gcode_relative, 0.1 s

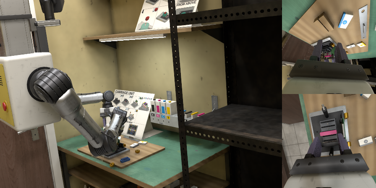R 478 181 103, -4 57 -82, 100 8 0, 49. L 579 366 121, -22 -26 -94, 76 -65 0, 38. Base. Camera -376 -1344 678, 57 80 -20, 80 -59 -10

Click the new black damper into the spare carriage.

T1 G91 G1 X-0.6 Y-0.1 Z-1.9 A0.0 B0.0 C0.0 S39.0
